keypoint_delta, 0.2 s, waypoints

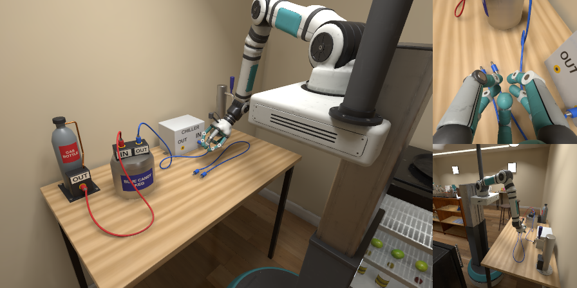R -17 507 971, -59 70 -40, 18 59 78, 23, tips 0 -20 146, 19 -7 146, 10 13 146, 13 -17 93, -15 -5 147. Base. Camera 606, 2 45 89, 100 -5 0

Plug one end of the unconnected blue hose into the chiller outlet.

R490515495527500475513499478t500501500i500500500m500500500r500500501l500500500 B500500500
